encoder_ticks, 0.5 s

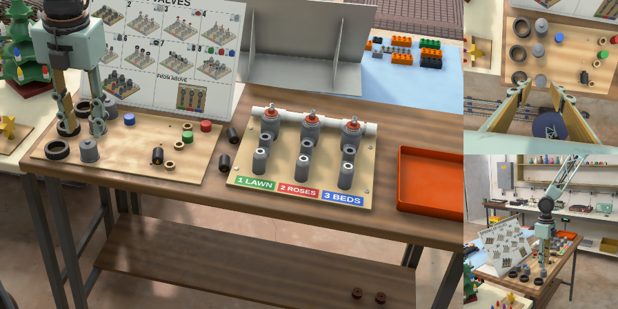R joints 8 46 104 0 30 18, 792 -107 905, 0 0 -100, -43 -90 0, 52. Torso joints 177. Base. Camera -273 -190 1662, 75 -18 -63, -21 -98 3
2138,2566,3237,2043,2388,2249,52,177,0,0,2048

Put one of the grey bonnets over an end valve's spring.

2138,2593,3238,2047,2360,2246,52,177,0,0,2048
